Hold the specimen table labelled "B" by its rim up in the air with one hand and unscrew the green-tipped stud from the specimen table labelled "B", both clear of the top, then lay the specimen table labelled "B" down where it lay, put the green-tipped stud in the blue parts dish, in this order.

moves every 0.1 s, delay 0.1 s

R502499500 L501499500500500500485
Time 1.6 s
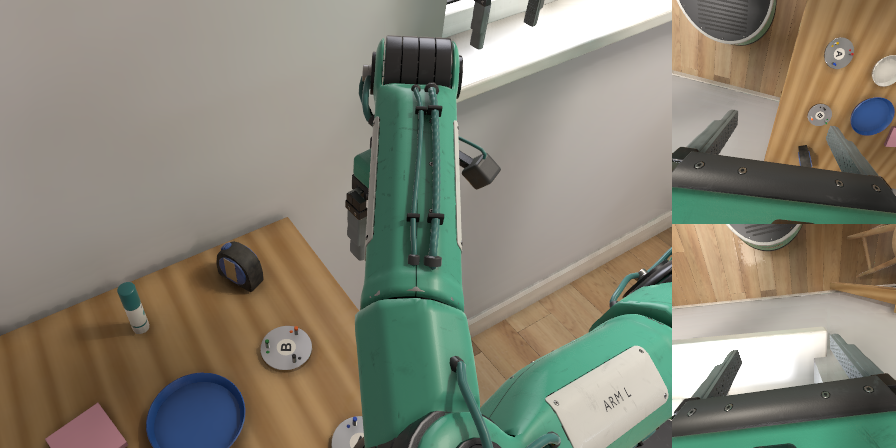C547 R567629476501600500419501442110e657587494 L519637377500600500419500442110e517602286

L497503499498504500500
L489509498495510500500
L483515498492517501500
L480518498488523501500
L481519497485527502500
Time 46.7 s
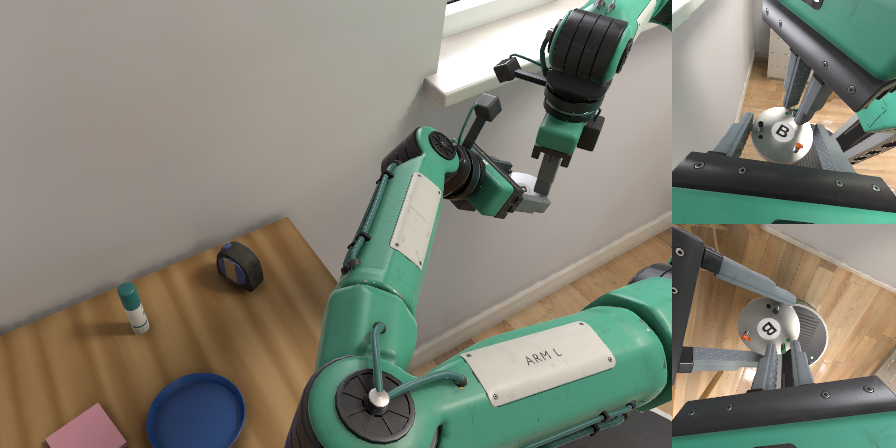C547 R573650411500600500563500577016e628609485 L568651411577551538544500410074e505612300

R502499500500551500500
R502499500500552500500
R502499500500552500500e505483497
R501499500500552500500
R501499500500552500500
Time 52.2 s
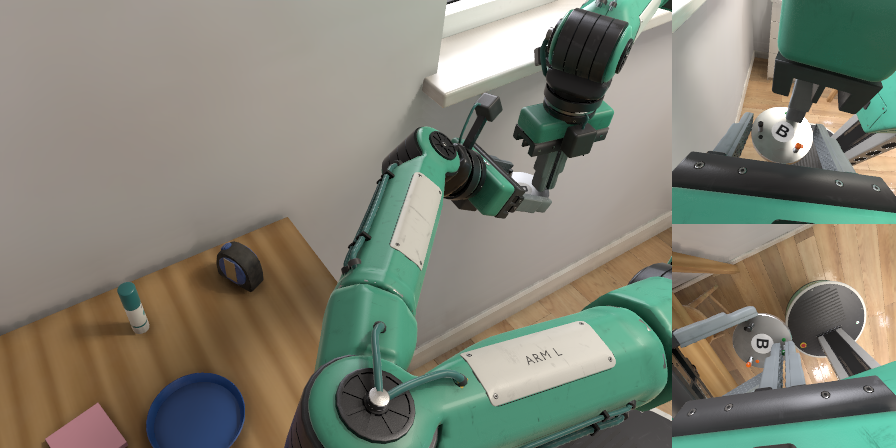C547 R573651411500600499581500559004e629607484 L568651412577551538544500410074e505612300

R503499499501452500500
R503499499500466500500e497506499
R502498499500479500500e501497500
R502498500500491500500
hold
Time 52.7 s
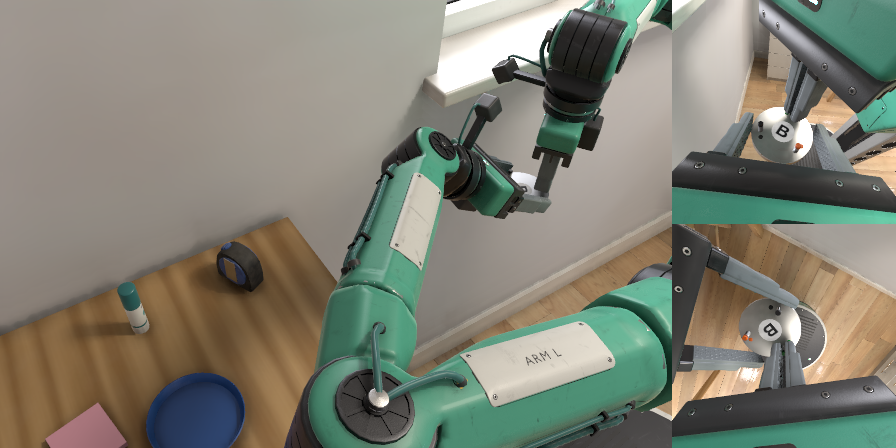C547 R573650411500600500538500593004e628610485 L568650411577551538544500410074e505612300

hold
R502499499500500500512
hold
hold
hold
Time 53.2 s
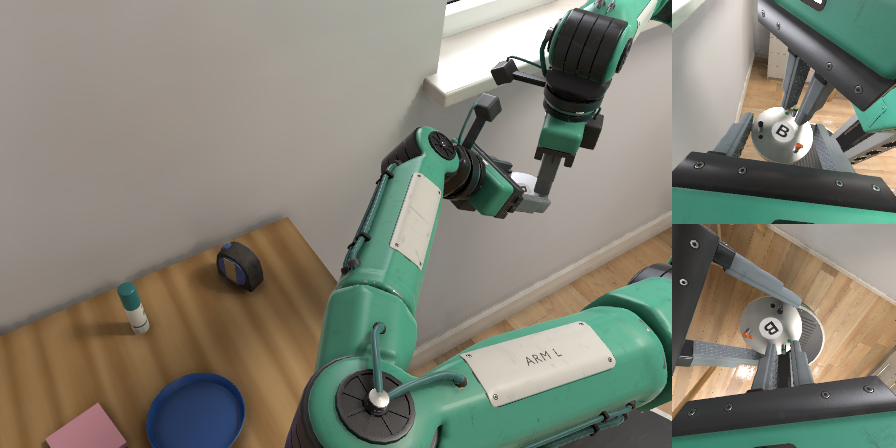C547 R573650411500600499537500593016e628610485 L568651411577551538544500410074e505612300

R502499500501508500500
R502499500500524500500
R501499500500538500500e504487499
R501499500500546500500
R501499500500551500500
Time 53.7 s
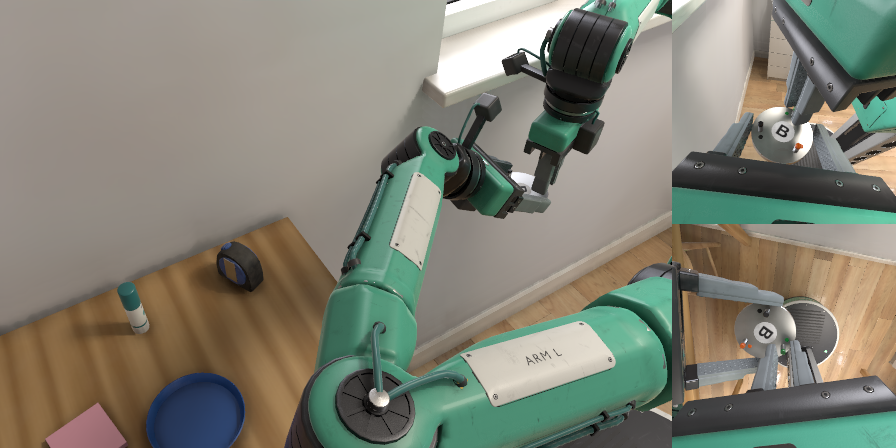C547 R573650411500600500576500565016e629605484 L568651411577551538544500410074e505612300

R502499499500552500500e506484498
R502499500500553500500
R502499500500552500500e506481496
R501499500499552500500
R501499500500552500500
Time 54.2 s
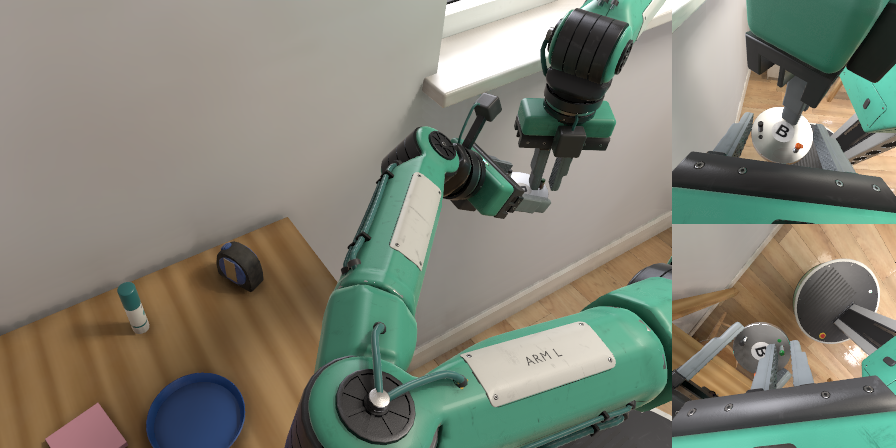C547 R573650411500600500597500476016e632596482 L568650411577551538544500410074e505612300

R501499500500552500500e506481494
R501499499500552500500
R502499500500552500500e508479492
R502499500500552500500
R502499500500552501500e508478490
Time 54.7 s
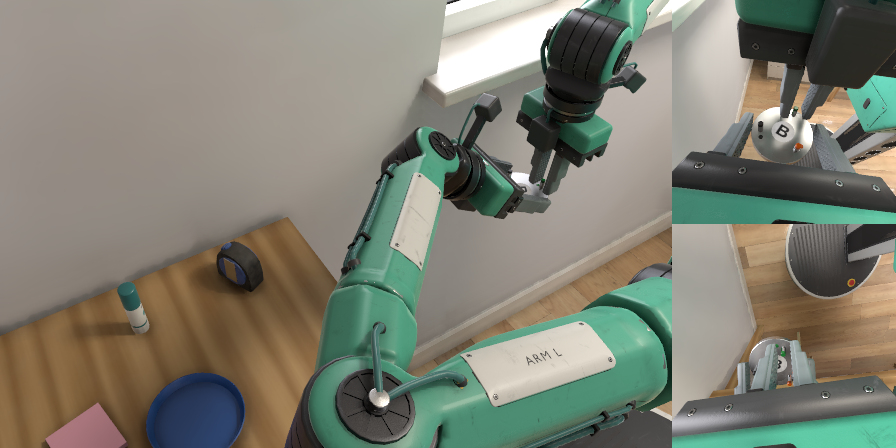C547 R573650411500600500528500404016e636585478 L568651411577551538544500410074e505612300

R501499500500552501500
R501499500499553500500e507478487
R501499500499553500500
R502499500500552500500e507477484
R502499499500552500500
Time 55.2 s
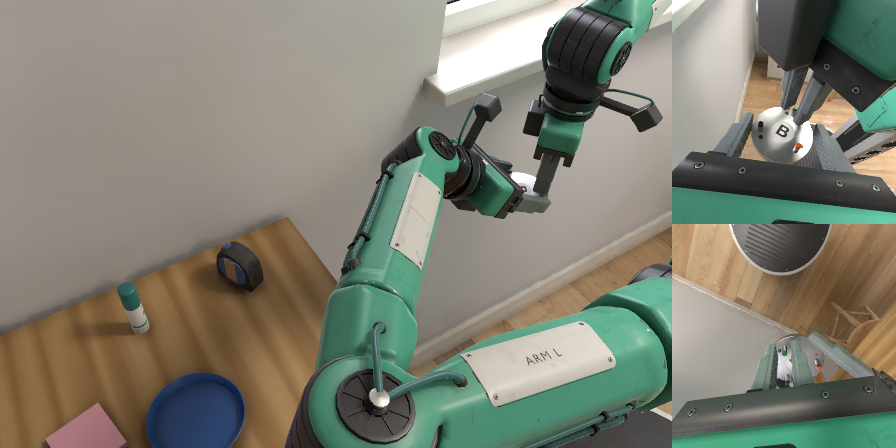C547 R573650412500600500439501421016e640573471 L568651411577551538544500410074e505612300

R502499499500553500500e508477480
R501500500500553501500
R501499500500552501500e508478477
R502499500499551500500
R502499500499549500500e507480474
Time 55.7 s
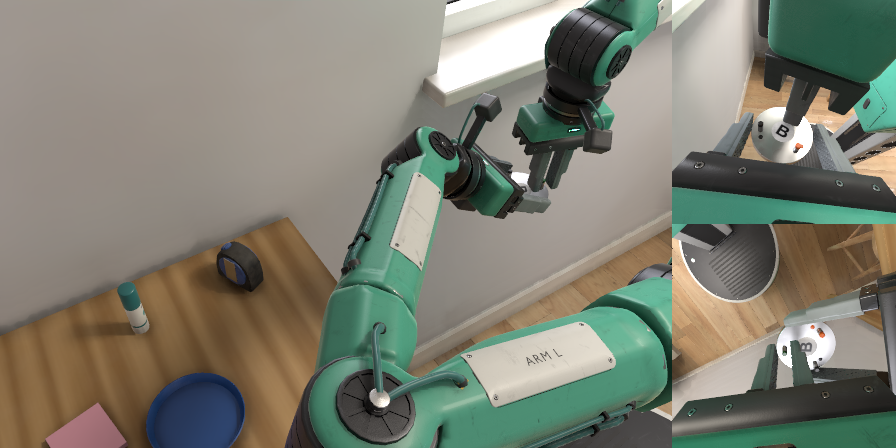C547 R573650411500600500400500495016e645561460 L568650411577551538544500410074e505612301

R501499500500544500500
R501499500500533501500
R501499500500517501500
hold
R502499500500500500500
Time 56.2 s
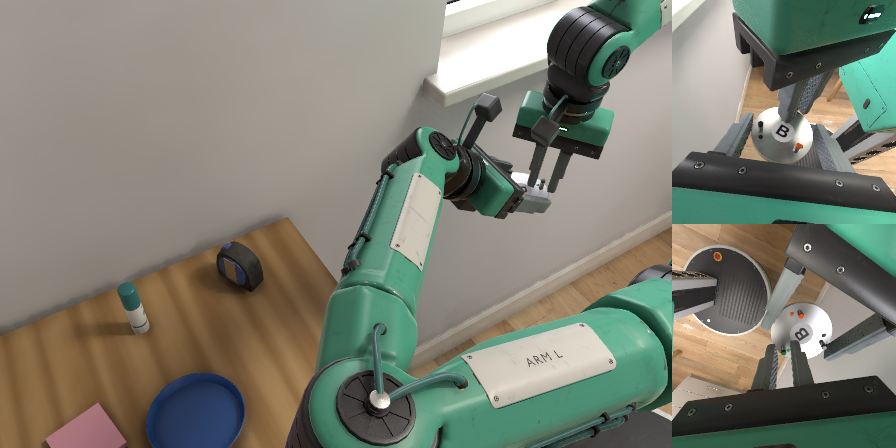C547 R573650412500600500409500542016e647555452 L568651411577551538544500410074e505612301

hold
R502499499500500500483
hold
hold
hold
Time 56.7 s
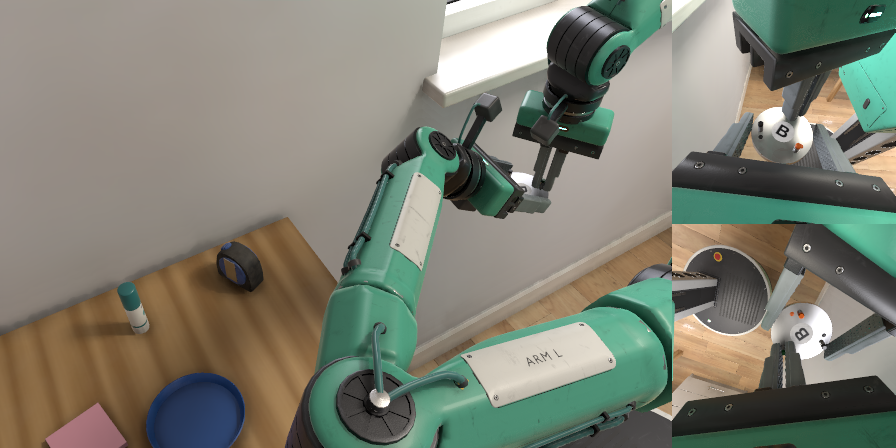C547 R573650412500600500409500542004e647555452 L568651411577551538544500410074e505612301

R502500499500493500500
R502499499500478500500
R502499500500463500500e493515520
R502499500500453500500
R502499499500448500500e490523526
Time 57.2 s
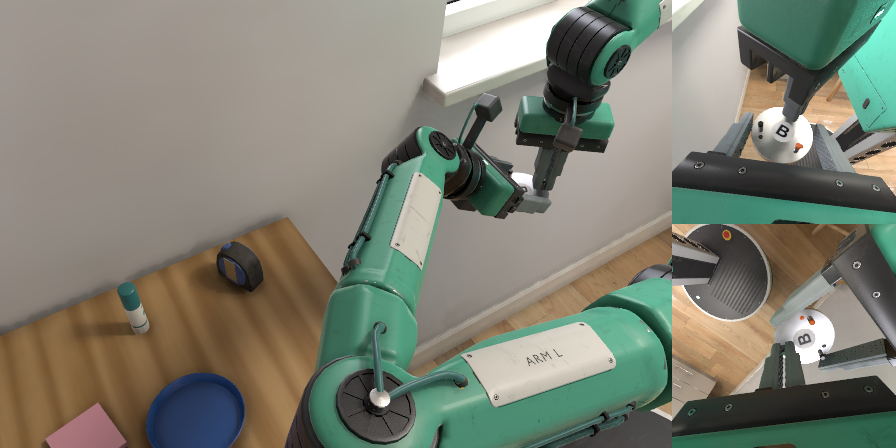C547 R573650412500600500400500496004e645561460 L568651411577551537544499410074e505612301

R502499499500446500500
R502499499500446500500e489526524
R502499499500446500500
R503499499500445499500e489526520
R503499499500445499500
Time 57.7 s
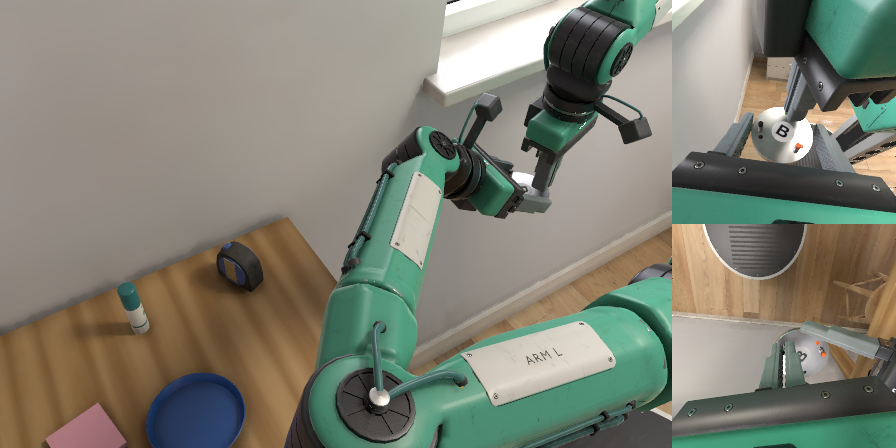C547 R573650411499600500448500415004e640573472 L568650411577551537544499410074e505612301

R503499499500446500500e490525515
R503500499500446500500
R503499500501445499500e490525512
R503499500501445499500
R503499500501446499500e491523509
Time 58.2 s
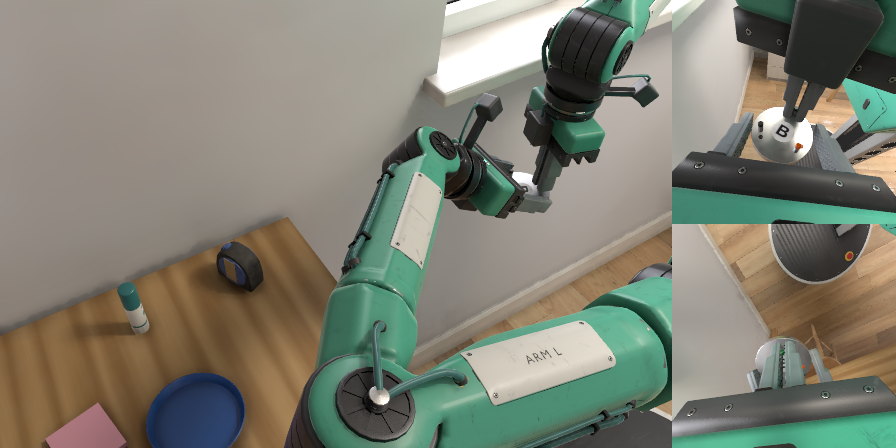C547 R573650411499600500542500409004e636586479 L568650411577551538544500410074e505612301

R503499500501445500500
R503499500501446500500e492521506
R503499500501446499500
R503499500501445499500e492520504
R502499500501445500500
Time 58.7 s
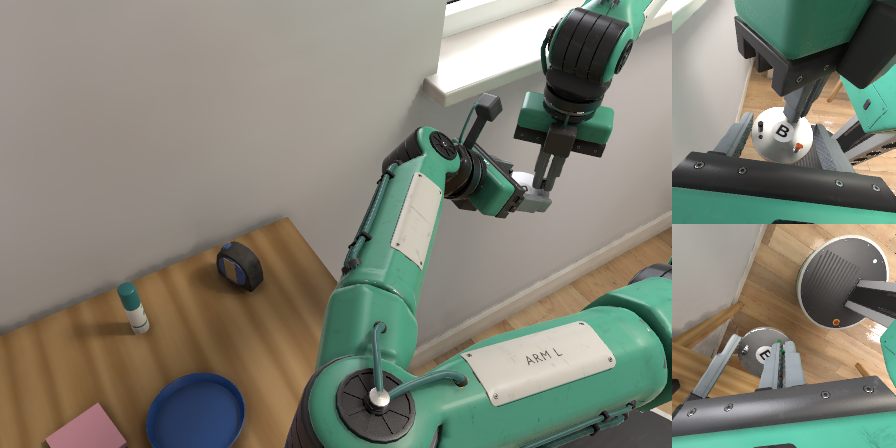C547 R573650411500600500599500485004e632597483 L568650412577551538544500410074e505612301

R502499500501445500500e493518503
R503499500501446500500
R502499500500446500500
R502499500500446500500e494517501
R502499500501452500500
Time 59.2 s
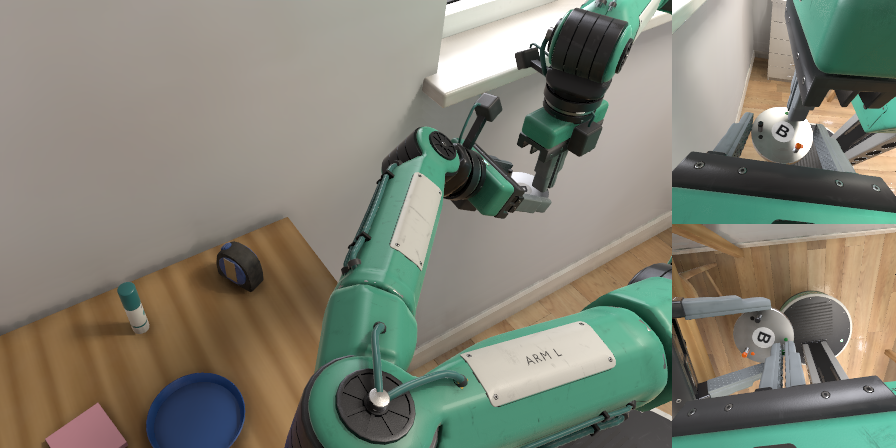C547 R573650411500600499567500574004e629607484 L568651412577551538544500410074e505612300

R502499499501465500500
R502498499500480500500
R502498500500491500500
hold
hold
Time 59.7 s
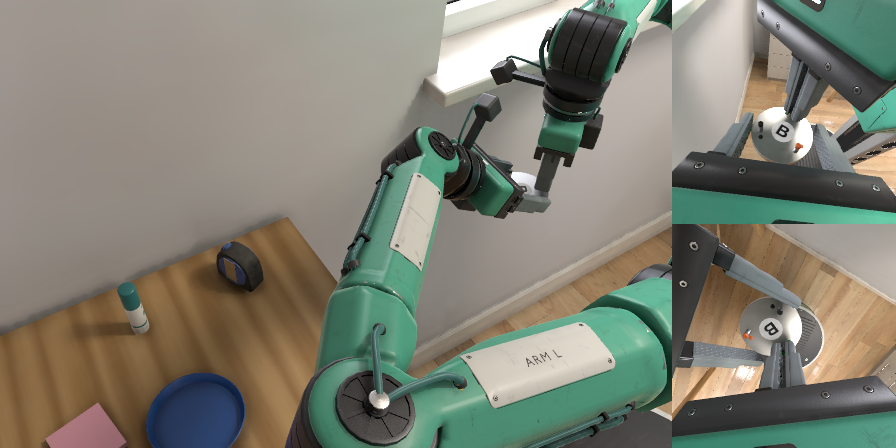C547 R573650411500600500538500593004e628610484 L568650411577551538544500410074e505612300

hold
R502499499500500500512
hold
hold
hold
R501499500500508500500
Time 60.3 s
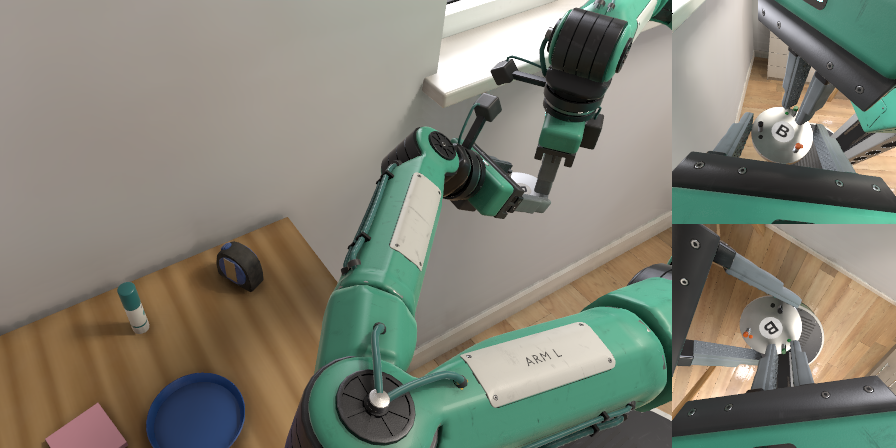C547 R573650411500600500537500593016e628610484 L568651411577551538544500410074e505612300

R501499500500524500500
R501499500500538500500e504487499
R502499500500547500500
R502499500500551500500
R502500500500552500500e505484498
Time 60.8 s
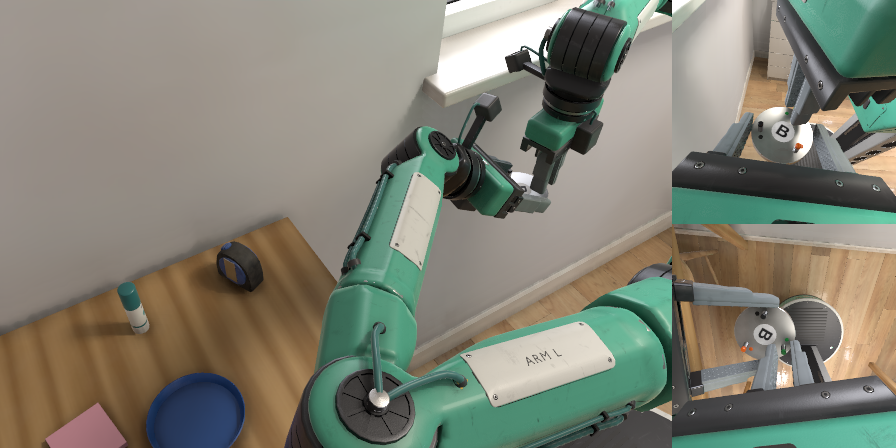C547 R573650411500600500582500557016e630604484 L568651411577551538544500410074e505612300

R501499500500551500500
R501499500500553500500
R501499500500553500500e506481495
R502499500500552500500
R502498499500552500500
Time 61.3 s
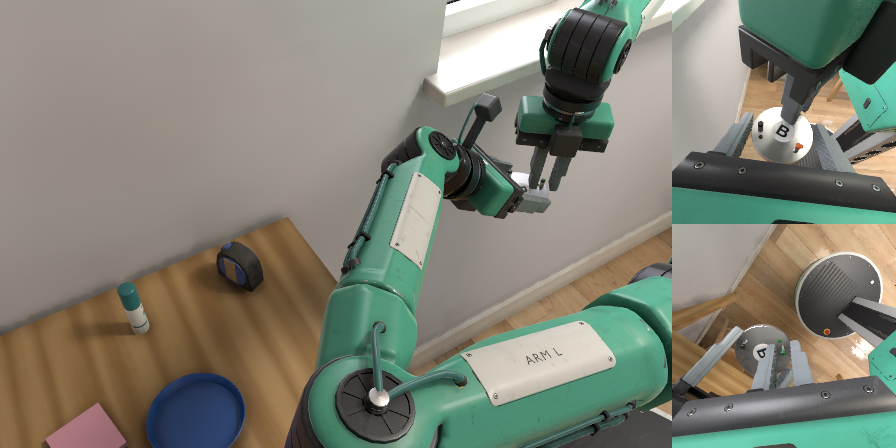C547 R573650411500600500591500458016e633594482 L568651411577551538544500410074e505612300

R502499499500553500500e507480493
R501499500500552500500
R501499500500552501500
R501499500500552501500e507479491
R502500500499552500500
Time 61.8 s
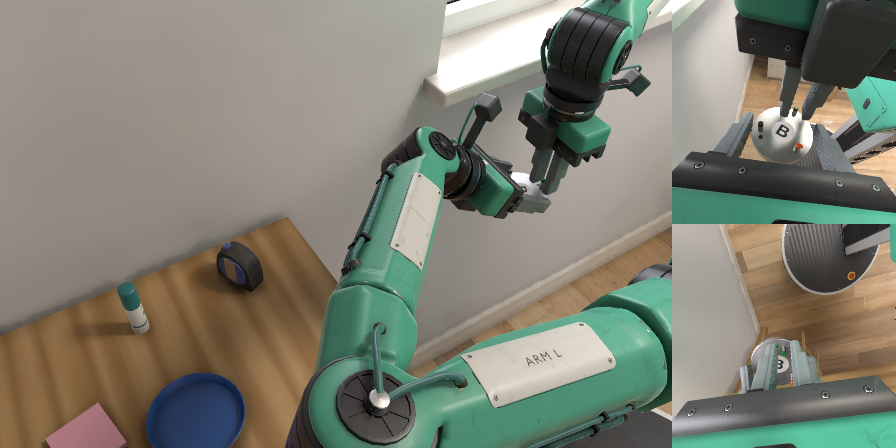C547 R573650411500600500529500404016e637583478 L568651411577551538544500410074e505612300

R502499500499553500500e508477487
R502499500500553500500
R501499500500552500500e507477483
R501499499500552500500
R502499500500552500500e507477481
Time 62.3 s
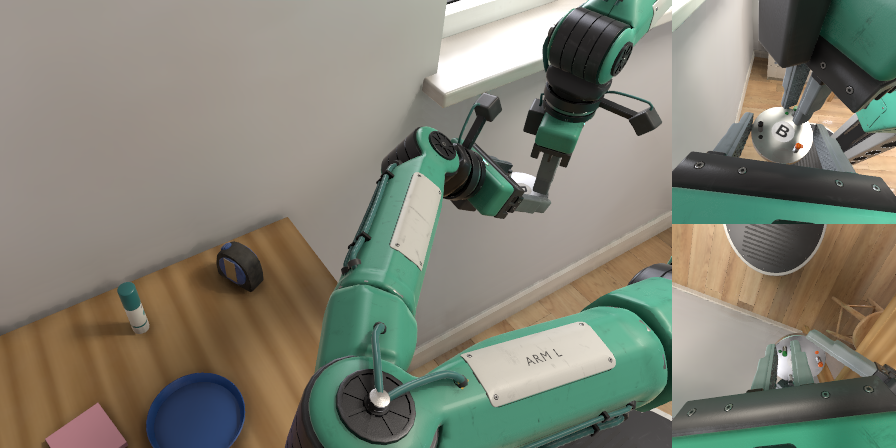C547 R573650411500600500438500421016e641571470 L568651411577551538544500410074e505612300

R502499500499552501500
R502499500499552501500e508478478
R502499500500552500500
R501499500500551500500
R501499499500545500500e505483476
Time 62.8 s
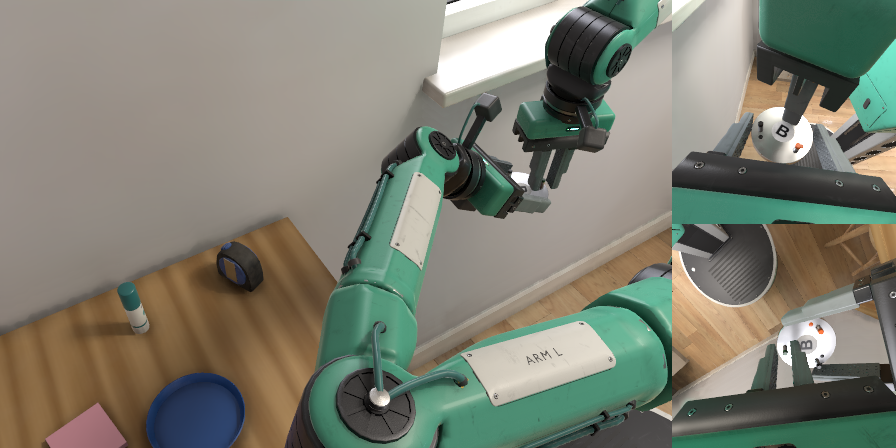C547 R573650412500600500400500504016e645560458 L568651411577551538544500410074e505612301

R501499500500533500500
R502499500500517501500
hold
hold
hold
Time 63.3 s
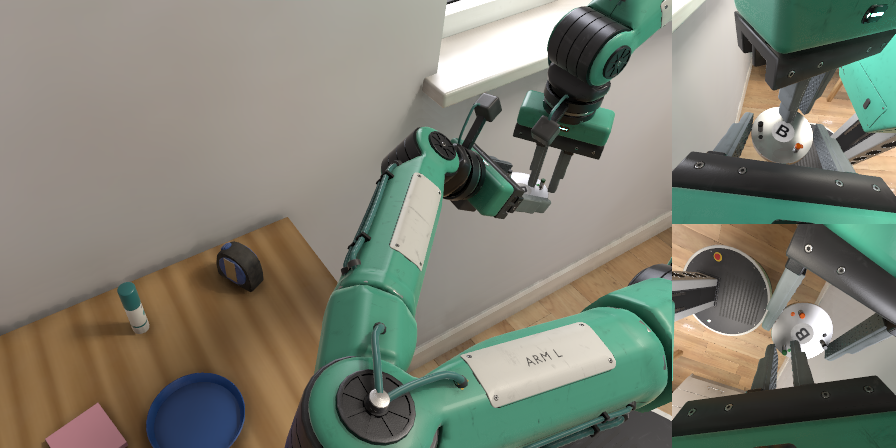C547 R573650412500600500409500542016e647556453 L568651411577551538544500410074e505612301

R501499499500500500483
hold
hold
hold
R502499500500493500500
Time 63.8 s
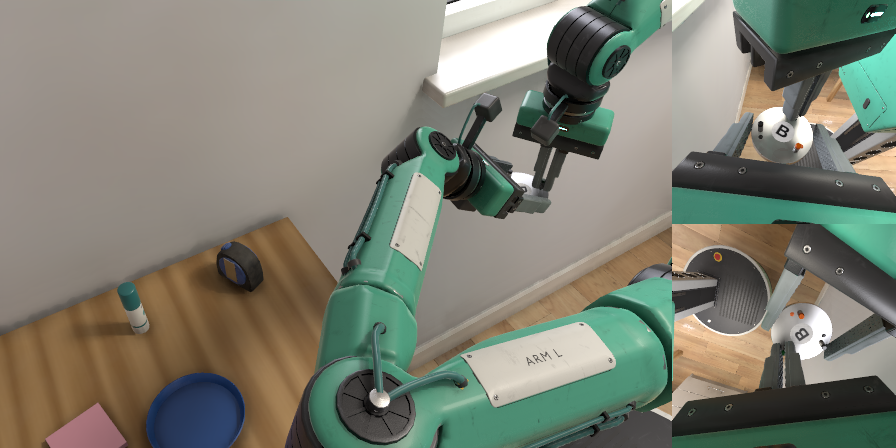C547 R573650411500600500409500542004e647556453 L568651411577552538544500410074e505612301

R502499500500478500500
R502500500500463500500e493515520
R502500500500453500500
R502499500500448500500e490523525
R502499500500446500500
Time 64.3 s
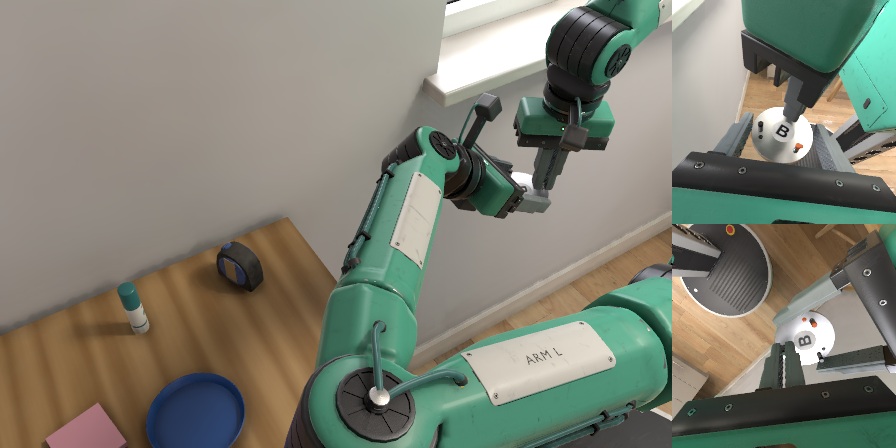C547 R573650412500600500401500487004e644564463 L568651411577552537544500410074e505612301

R502499499500445500500
R502499499501446500500e489525520
R502499499501446500500
R503499499500445499500e490525516
R503499500500446499500
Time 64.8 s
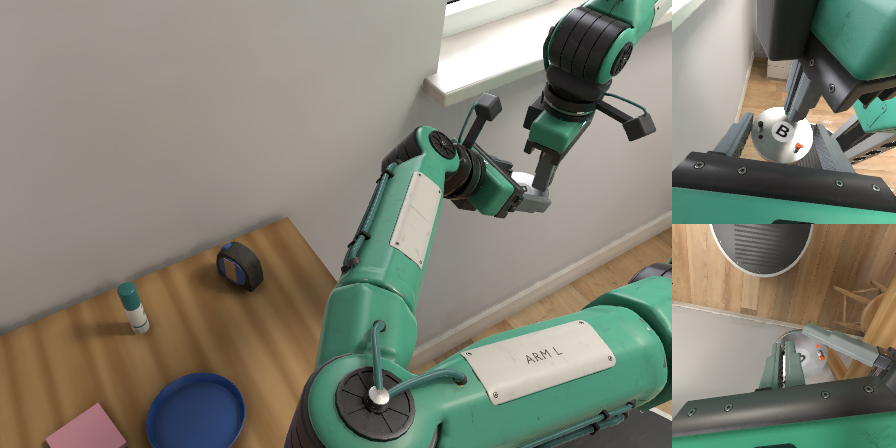C547 R573650411499600500456500410004e639577474 L568650411577551538544500410074e505612301

R502499500500445500500
R502499499501445500500e490524511
R503499499501446499500
R503499499501446499500e491522508
R503499500500445500500
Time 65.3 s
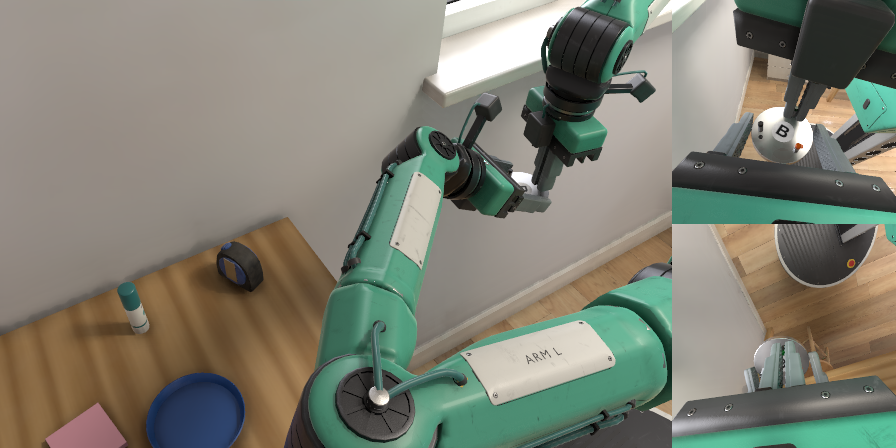C547 R573650411500600500559500419004e635589480 L568650411577551538544500410074e505612301

R503499500500446500500e492521506
R503499500501446500500
R502499499501446500500
R502499499501446499500e492518502
R502499500501446499500
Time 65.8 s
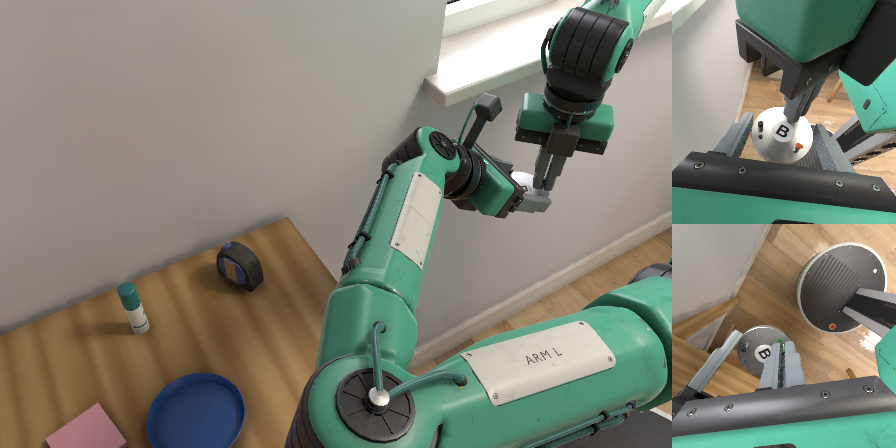C547 R573650411500600499600500505004e631600483 L568650411577551538544500410074e505612300

R502499500501446500500
R503499500500445500500e494517502
R503499500500446500500
R502499499500452500500
R502499499500465500500
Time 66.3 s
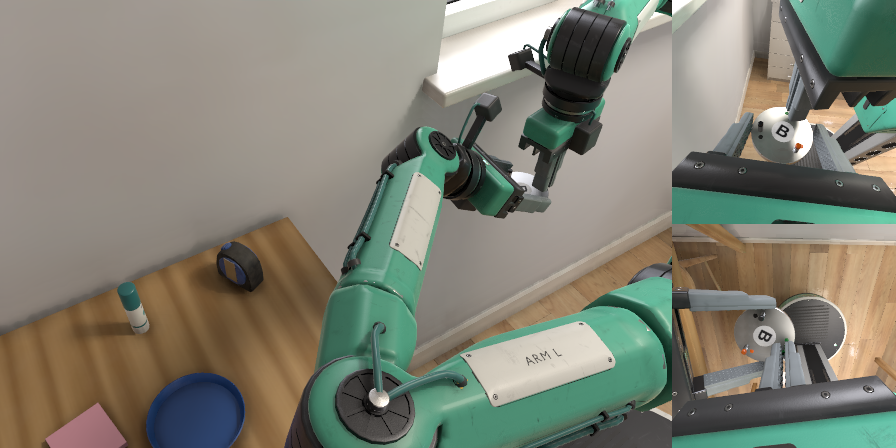C547 R573650411500600500561500580004e628609484 L568650412577551538544500410074e505612301

R502498499500479500500
hold
R502498499500498500500
hold
hold
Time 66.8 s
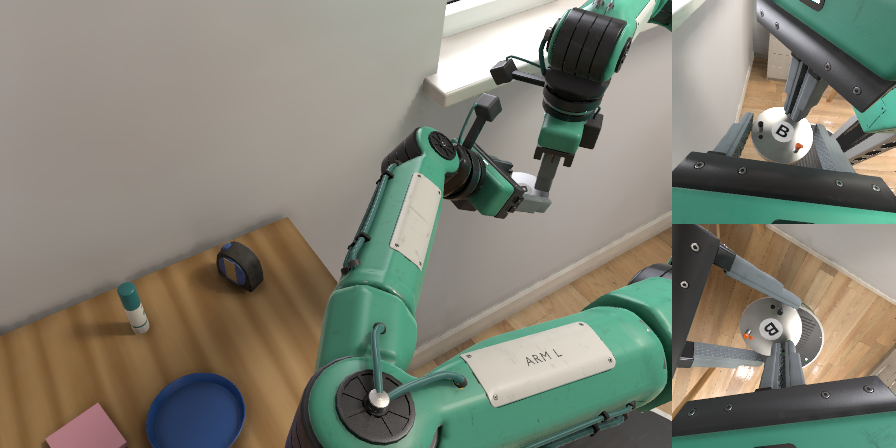C547 R573650411501600500538500593004e627611484 L568650411577551538544500410074e505612300

R502499500500500500513
hold
hold
hold
R501499499500508501500
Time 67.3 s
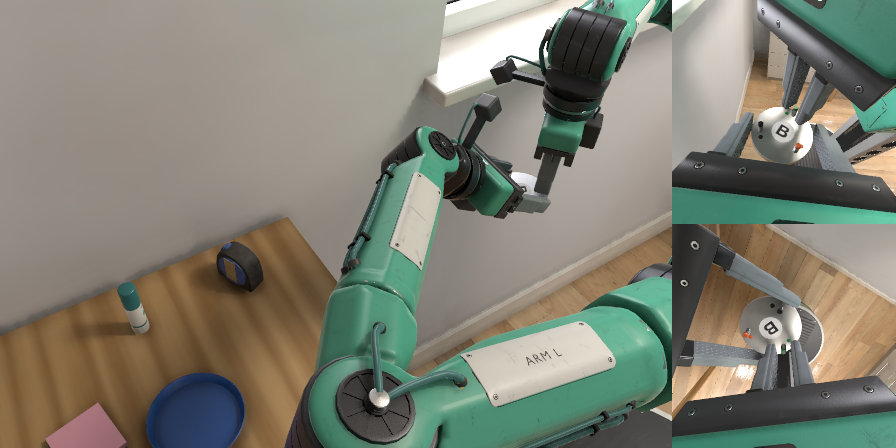C547 R573650411501600500538500593017e627611484 L568651411577552538544500410074e505612300

R501499499500523501500e502492499
R502499500500538500500
R502499500500547500500e505485499
R501499500500551500500
R501499500500552500500e505482497
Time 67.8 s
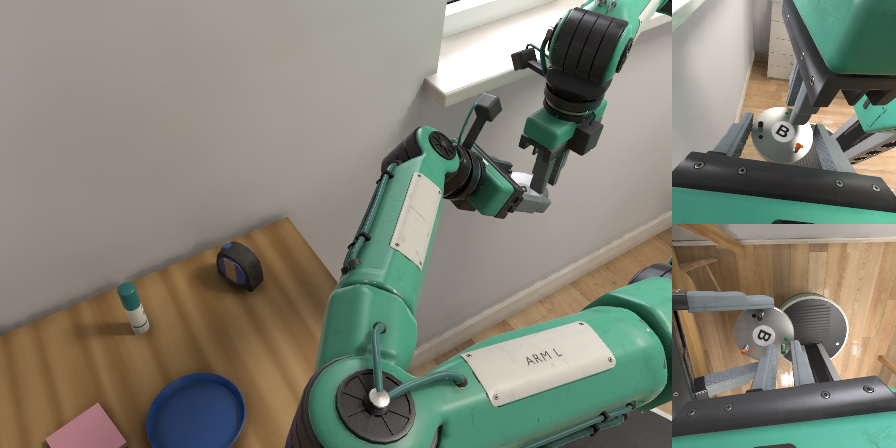C547 R573650411500600500587500550017e629605484 L568651411577551538544500410074e505612300

R501499500500553500500
R502499500500553500500
R502499500500552500500e506483496
R502499500499552500500
R501499500499552500500e507480495
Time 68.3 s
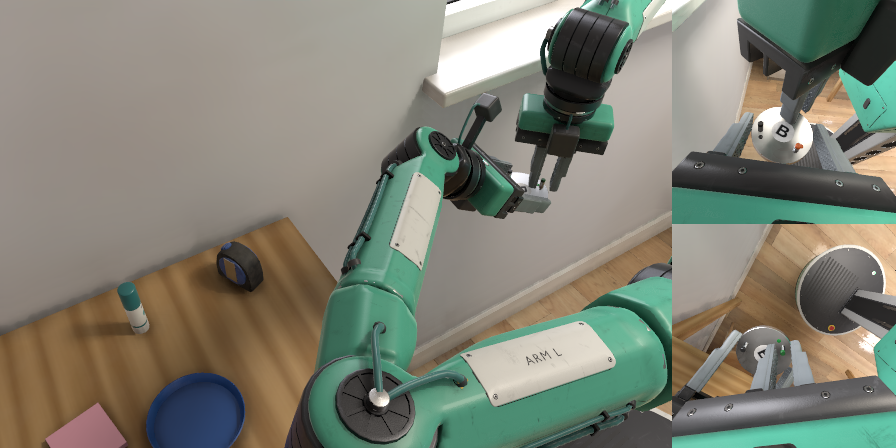C547 R573650411500600500591500458017e633595482 L568651411577551538544500410074e505612300

R502500500500552500500
R501499500500552500500
R502499500500552500500e507480491
R501499500500553500500
R502499500500552500500e507478489
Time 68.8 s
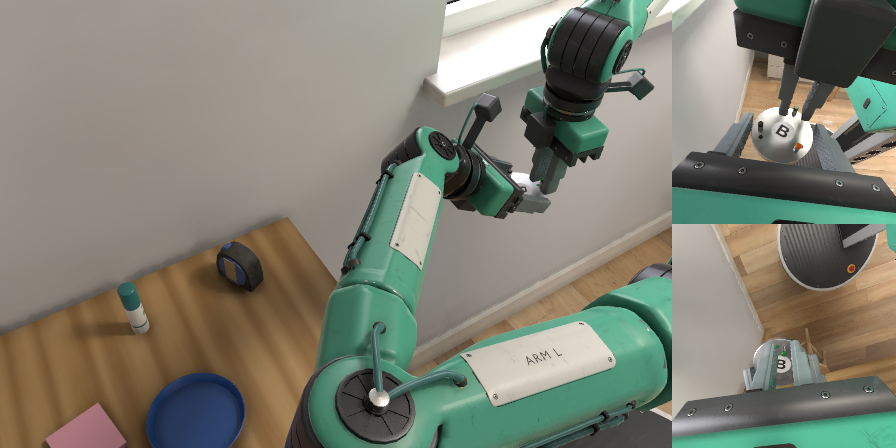C547 R573650411500600500519500402017e637584478 L568651411577551538544500410074e505612300

R502499500499552500500
R502499500500553500500e508477487
R501499500500553500500
R501499499500552501500e508477483
R501499500500552501500
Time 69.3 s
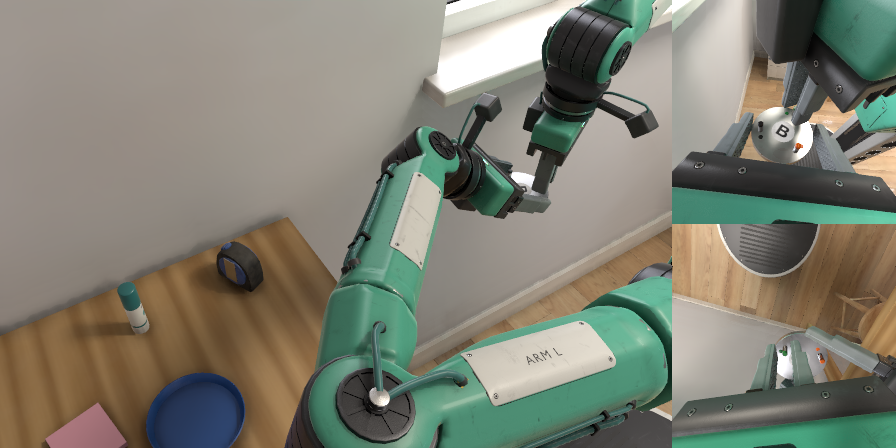C547 R573650411500600500425500434017e641572471 L568651411577551538544500410074e505612300

R502499500500552500500e508477480
R501499500499552500500
R501499500500552501500e507478476
R502499500500550500500
R502499500500544500500e506482476
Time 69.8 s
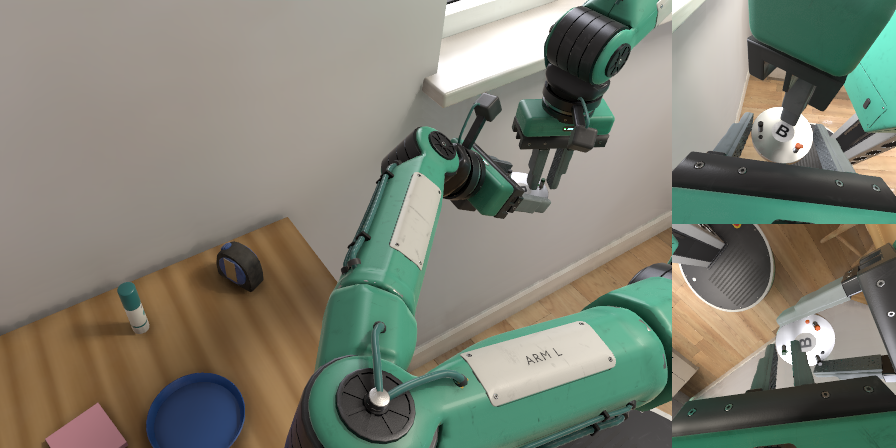C547 R573650411501600500402501520017e645560459 L568651411577551538544500410074e505612301

R501500500500533500500
R501499500500517501500
hold
hold
hold
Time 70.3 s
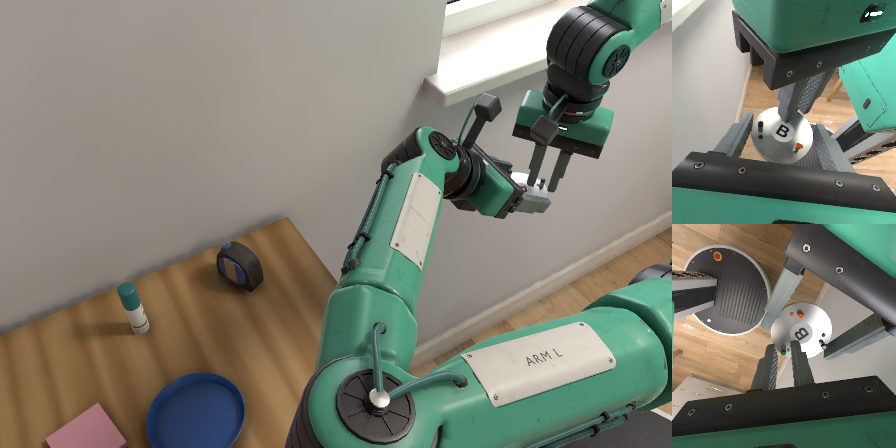C547 R573650412500600500409500542017e647557454 L568651411577551538544500410074e505612301

R502499499500500500483
hold
hold
hold
R501499500500493500500
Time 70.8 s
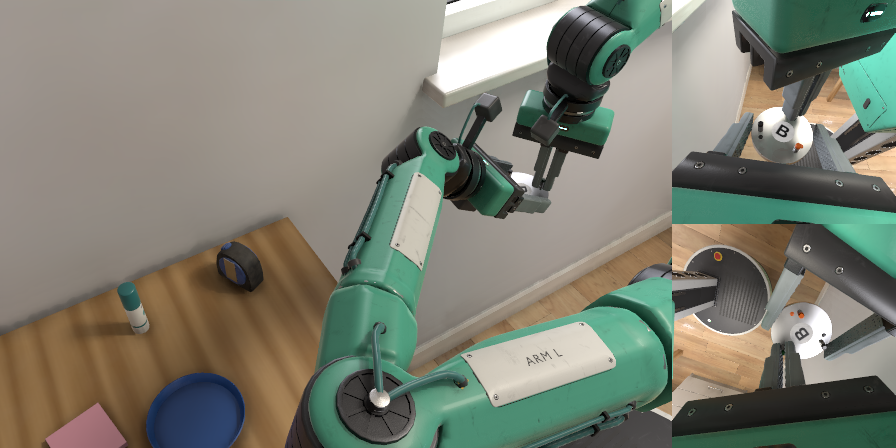C547 R573650412500600500409500541004e647557454 L568651411577551538544500410074e505612301

R501499500500478500500
R502499500500463500500e493515520
R502499500500454500500
R502499499500448500500e491523525
R502500499500446500500
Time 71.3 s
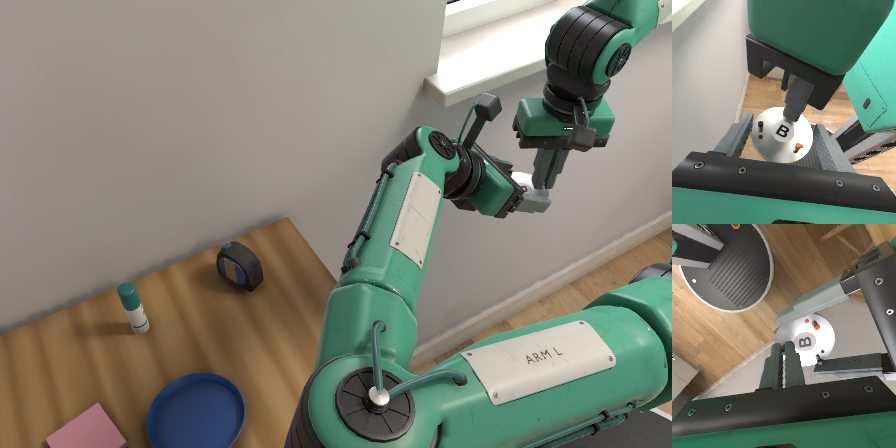C547 R573650412500600500403500477004e643564464 L568651411577551537544499410074e505612301

R502499499500446500500e490526523
R502499499500446500500
R503499499500446500500e490526518
R503499500500446499500
R503499500501446499500e490525514
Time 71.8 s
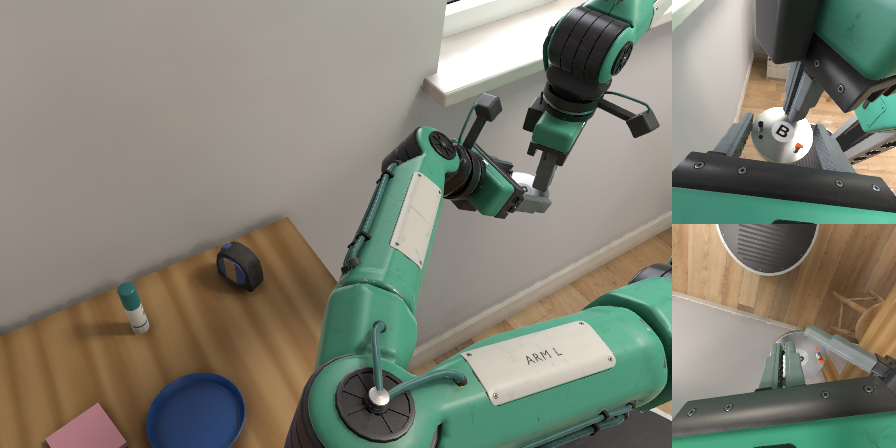C547 R573650411499600500465499406004e639578475 L568650411577551538544499410074e505612301

R502499500501445499500
R503499499501445500500e491523510
R503499499500446500500
R503499500501446499500e492522509
R503499500501445499500
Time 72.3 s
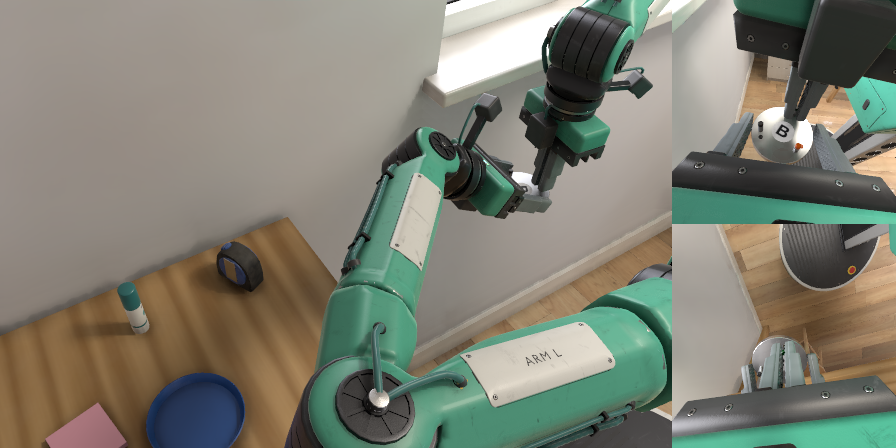C547 R573650411499600499559500419004e635590481 L568650412577551538544500410074e505612301

R503499500501445499500e492519505
R503500500501446500500
R503499500501446500500
R503499500501446500500e492519503
R502499500501445499500
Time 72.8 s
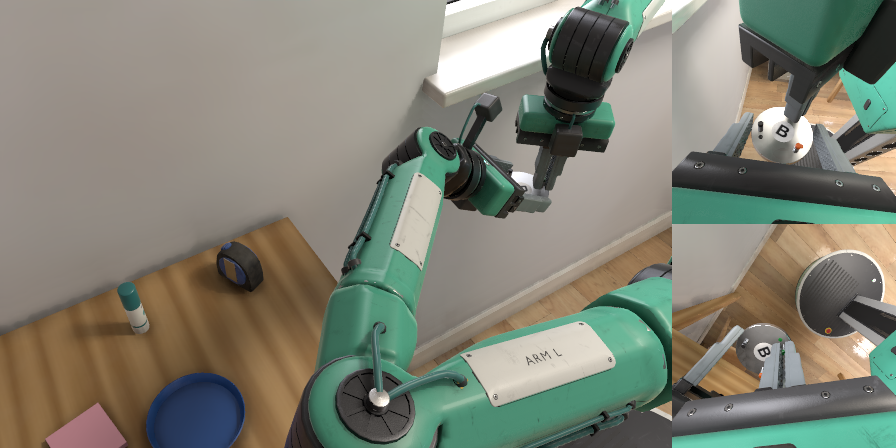C547 R573650411500600499599501515004e631601484 L568650412577551538544500410074e505612301

R502499500501445500500
R502499500501446500500e494517501
R502499500501446500500
R502499499501453500500
R502498499500466500500e497507500
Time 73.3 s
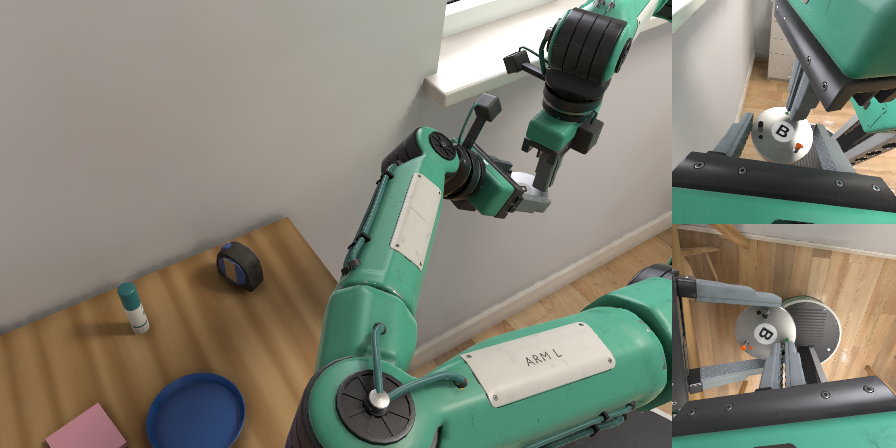C547 R573650411500600500555500584004e628610484 L568650411577551538544500410074e505612300

R502498500500479500500
R502498500500491500500
hold
hold
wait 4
R502498500500500500513
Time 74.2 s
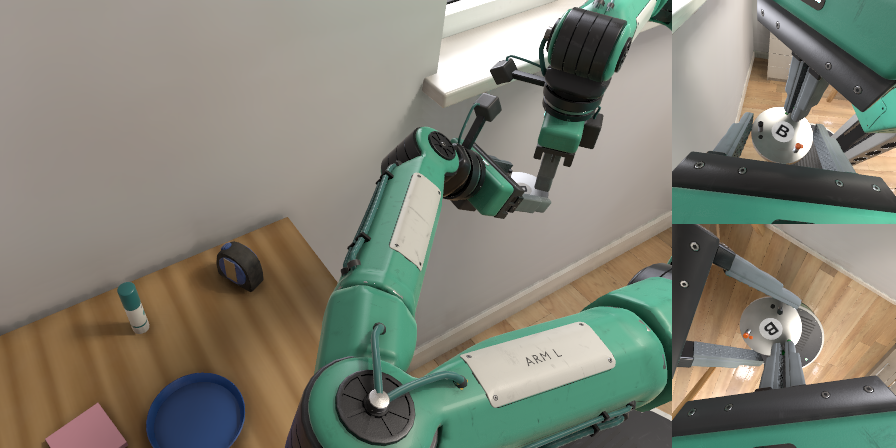C547 R573650411501600500538500593004e627610484 L568650411577551538544500410074e505612300

hold
hold
hold
R501499500500507501500
R501499500500523500500
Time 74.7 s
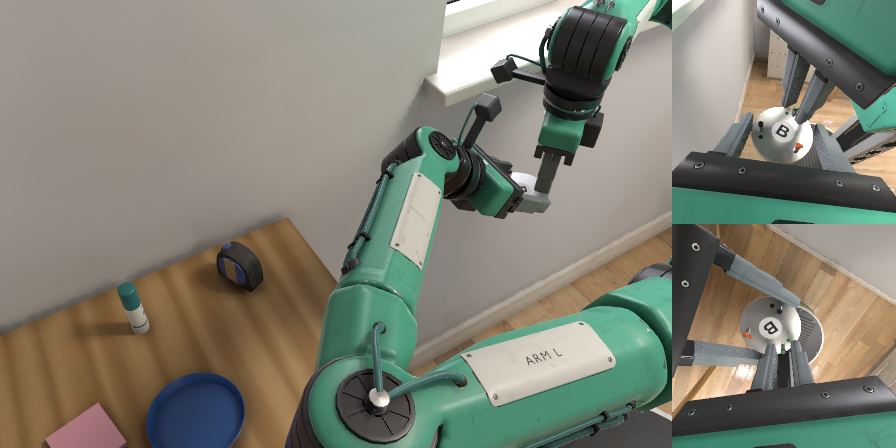C547 R573650411500600500541500591017e628610484 L568651411577551538544500410074e505612300

R502499500500538500500
R502499499500547500500
R501500499500551500500e505484498
R501499500500552500500
R502499501500553500500
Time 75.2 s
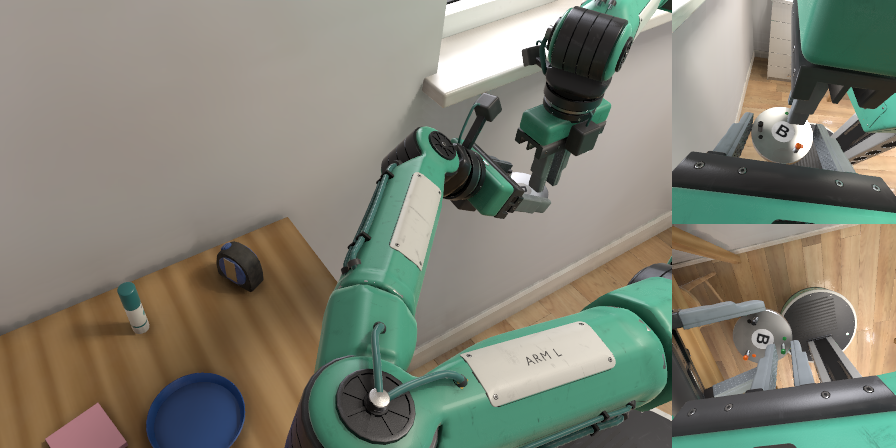C547 R573650411500600500595500532017e630603484 L568651411577551538544500410074e505612300

R502499500500552500500e506482497
R501499500500552500500
R501499500500552500500
R502499500500552500500e506482495
R502499500500552500500
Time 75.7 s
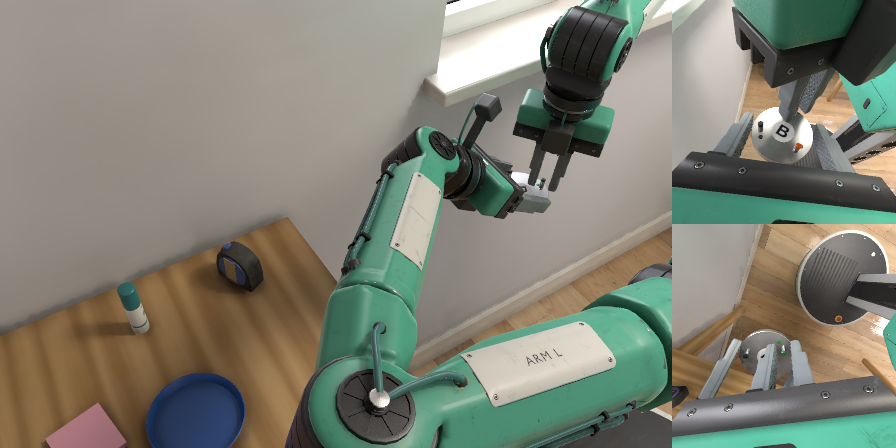C547 R573650411500600500581500442017e633593482 L568651411577551538544500410074e505612300

R502499499500552500500e507480493
R501500499499552500500
R501499500500552501500e507479491
R501499500500552500500
R502499500500552500500e508477488
